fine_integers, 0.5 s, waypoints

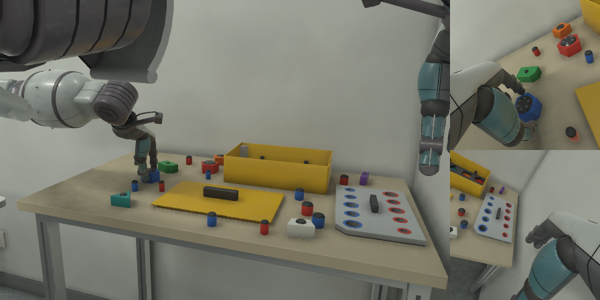R 444 -464 237, 0 0 -100, 100 0 0, 119, tips 21 -14 152, 30 130 154, 6 130 155. L 562 239 33, 5 3 -100, -85 -53 -6, 25, tips 28 -39 152, 30 -125 155, 8 -43 95. Base. Camera -99 -505 351, 79 56 -25, 58 -81 2
44402,-46373,23689,22221,22207,13,11900,2129,-1356,15191,2994,12956,15361,574,13024,15452,56190,23899,3314,-27017,15007,-533,2488,2830,-3919,15240,2990,-12548,15453,781,-4346,9471,0,0,0

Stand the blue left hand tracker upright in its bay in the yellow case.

44387,-46358,23673,22225,22212,20,11900,2125,-1353,15192,2996,12954,15362,572,13023,15453,56110,23906,3176,-27029,15157,-504,2099,2994,-4463,15199,2989,-12662,15389,780,-4351,9466,6,-14,1
